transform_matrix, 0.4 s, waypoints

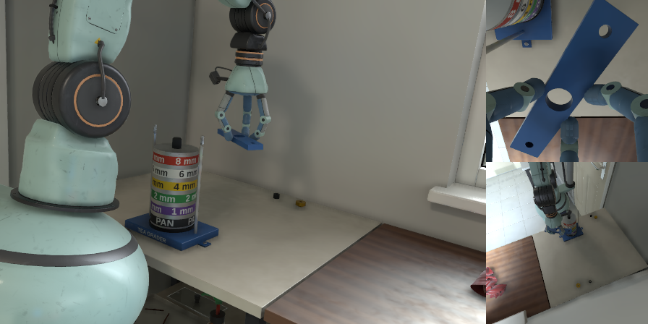R 325 -108 988, 1 -1 -100, 80 -60 2, 38, tips 0 -32 147, 20 15 145, -20 15 145. Base. Camera -576 -576 1168, 87 44 -23, 47 -88 10
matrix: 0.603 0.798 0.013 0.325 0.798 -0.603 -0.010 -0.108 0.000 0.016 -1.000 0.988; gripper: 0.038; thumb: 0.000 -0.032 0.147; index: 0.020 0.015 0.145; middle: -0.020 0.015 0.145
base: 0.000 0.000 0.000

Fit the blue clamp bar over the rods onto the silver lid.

matrix: 0.178 0.984 0.005 0.263 0.984 -0.178 -0.002 -0.006 -0.001 0.005 -1.000 1.034; gripper: 0.024; thumb: 0.000 -0.019 0.143; index: 0.015 0.006 0.142; middle: -0.016 0.007 0.142
